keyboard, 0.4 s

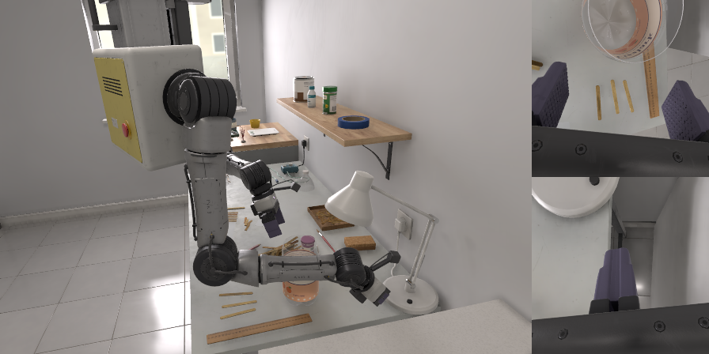R 286 667 756, 60 76 25, 38 0 -92, 0. L 9 538 931, 34 92 -21, -13 -17 -98, 94. Base. Camera 791, -2 37 93, 100 4 0

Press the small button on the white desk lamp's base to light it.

R> d66 f28 w44 e8 j1 L> a33 r10 w46
